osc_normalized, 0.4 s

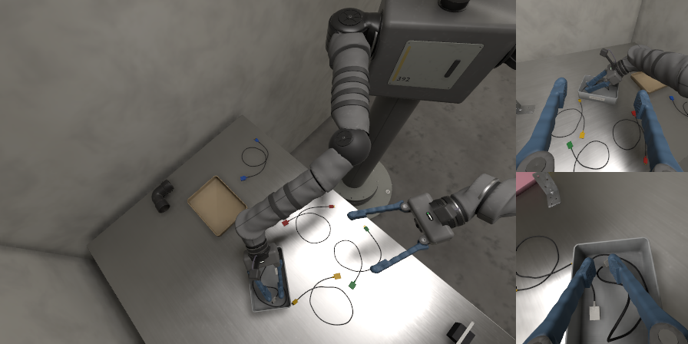R 775 -332 44, 64 36 -68, 43 -90 -8, 22. L 617 -138 294, 44 -82 -38, -89 -44 -8, 110. Camera 757 -285 928, -38 -19 -90, -22 97 -11

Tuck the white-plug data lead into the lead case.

[-0.094, -0.055, 0.383, 0.011, -0.044, 0.016, 0.65, 0.000, 0.000, 0.000, 0.000, 0.000, 0.000, -0.77]
